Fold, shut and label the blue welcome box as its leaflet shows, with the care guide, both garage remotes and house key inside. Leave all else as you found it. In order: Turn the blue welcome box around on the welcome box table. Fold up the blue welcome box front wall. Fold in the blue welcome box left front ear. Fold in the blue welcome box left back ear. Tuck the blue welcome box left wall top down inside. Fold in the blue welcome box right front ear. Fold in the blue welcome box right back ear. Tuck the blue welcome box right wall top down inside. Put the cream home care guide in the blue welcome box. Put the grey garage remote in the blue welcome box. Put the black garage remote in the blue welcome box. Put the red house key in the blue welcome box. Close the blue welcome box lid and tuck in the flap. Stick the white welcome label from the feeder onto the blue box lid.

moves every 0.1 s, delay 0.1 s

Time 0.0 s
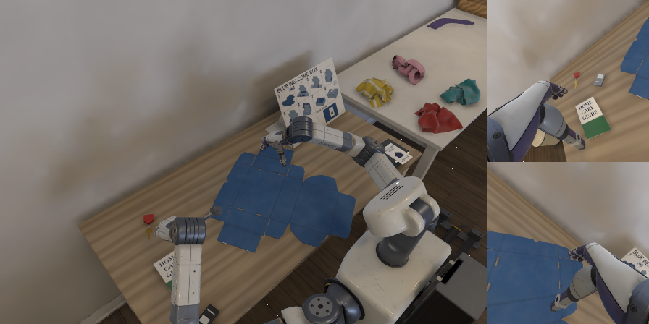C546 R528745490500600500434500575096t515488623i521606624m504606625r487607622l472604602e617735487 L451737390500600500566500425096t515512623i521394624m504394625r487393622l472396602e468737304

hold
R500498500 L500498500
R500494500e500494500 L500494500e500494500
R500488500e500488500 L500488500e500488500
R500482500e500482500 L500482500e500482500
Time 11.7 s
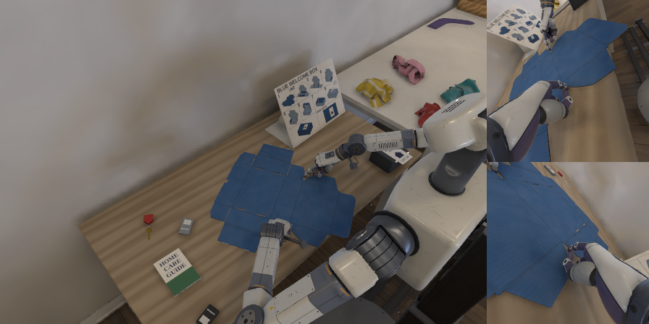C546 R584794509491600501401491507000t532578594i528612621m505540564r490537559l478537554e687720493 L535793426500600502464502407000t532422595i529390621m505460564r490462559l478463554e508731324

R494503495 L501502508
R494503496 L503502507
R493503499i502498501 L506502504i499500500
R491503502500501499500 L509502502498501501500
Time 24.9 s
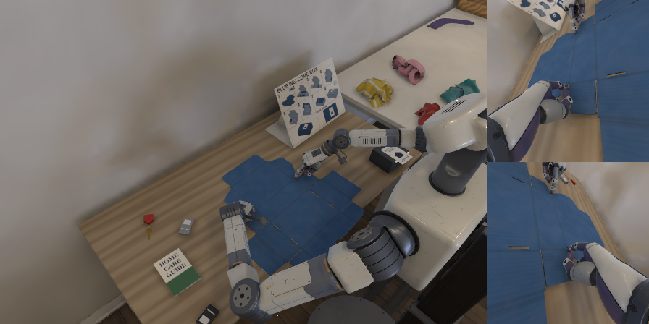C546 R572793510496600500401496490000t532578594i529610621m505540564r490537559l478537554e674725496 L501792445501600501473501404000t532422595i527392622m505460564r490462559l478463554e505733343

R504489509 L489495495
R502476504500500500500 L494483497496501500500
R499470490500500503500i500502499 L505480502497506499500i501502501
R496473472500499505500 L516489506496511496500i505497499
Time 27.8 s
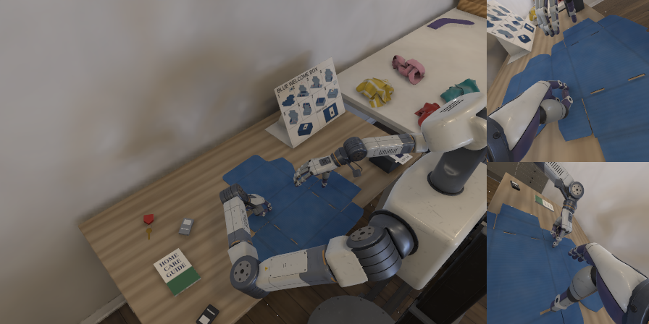C546 R566769474473596496405473487096t515491624i521602625m504603626r488604622l472602604e683726492 L514791449511598485440495420000t532422595i529390621m505460564r490462559l478463554e505733360

R514505455499501513500t500514501i500486501m500489500r500488500l500493503
R517505449498501515500t500512500i500488500m500487500r500488500l500494503
R517506449498501515500t500513500i500488500m500487500r500488500l500485503
R516507449498501515500t500513500i500489500m500488500r500488500l500481502
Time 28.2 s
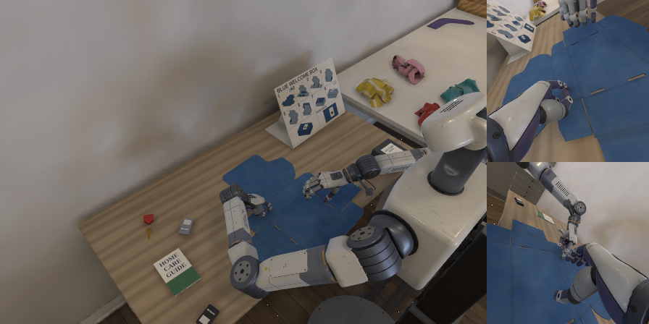C546 R572771454455589494412455489059t515510625i521582625m504585625r488586622l472591609e695735478 L514790449511598485440495420000t532422595i529390621m505460564r490462559l478463554e505733360

R515507449498501515500t500510500i500495500m500488500r500488500
R515506450498500514500t500502500i500495500m500495500r500495500l500496500
R516507449498500514500t500502500m500495500r500495500l500499500
R516508450498501514500t500500499i500498500m500499500
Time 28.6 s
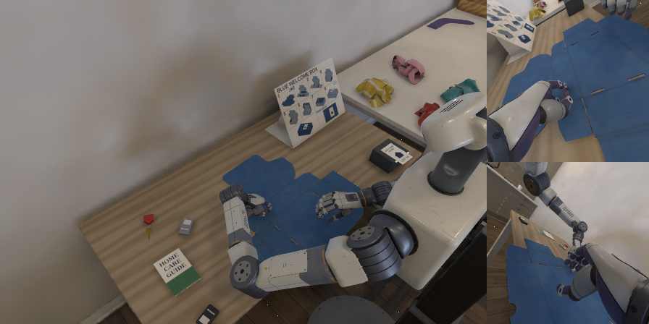C546 R577773433437577492423436491043t515517625i521575625m504576625r488576622l472577609e706744454 L514790449511598485440495420000t532422595i529390621m505460564r490462559l478463554e505733360

R515512454498501513500t500508499i500496500m500497500
R513517461499500511500t500502500i500498500m500499500
R510524470499500508500t500508499i500495499m500498500
R507528481499500505500t500498500i500501500m500500501
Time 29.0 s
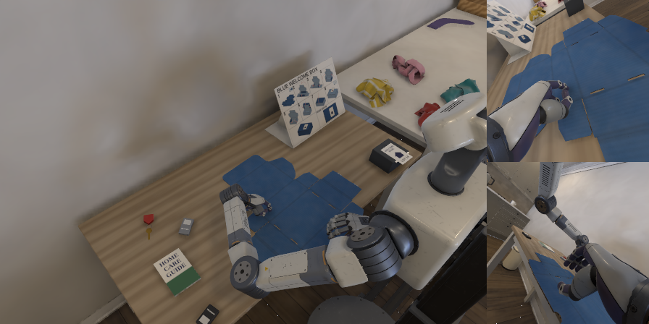C546 R582779416425566492435425493035t515522624i521572625m504574625r488574622l472576609e712745433 L514790449511598485440495420000t532422595i529390621m505460564r490462559l478463554e505733360

R505531489i500502500m500500501
R503532495m500501500
R502527497
R501514499
